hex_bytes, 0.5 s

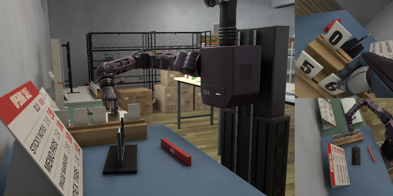R -150 263 1127, 0 100 0, 30 0 -95, 0, tips 13 34 104, 22 43 106, 5 44 104, -8 34 54, -18 33 49. Base. Camera 355, 0 17 98, 100 3 0

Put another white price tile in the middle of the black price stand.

7D99C34797D882AAF5FFF8038177DA7F67E37EA7FE7F27F48018007D97FC8037DF800800800
